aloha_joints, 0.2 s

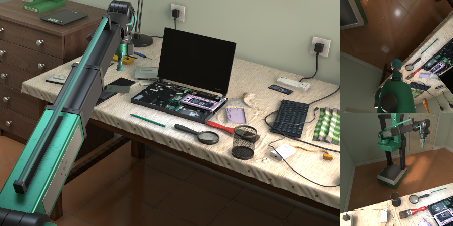R joints -65 108 156 183 0 -108 62, 379 707 329, 0 0 -100, -6 100 0, 40. Torso joints 524. Camera 138 -968 1061, 21 86 -46, 98 -22 5
[-1.135, 1.880, 0.156, 0.183, 0.001, -1.882, 1.078, 1.00, 0.524]

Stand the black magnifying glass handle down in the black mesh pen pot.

[-1.088, 1.838, 0.166, 0.193, 0.001, -1.841, 0.944, 1.00, 0.524]
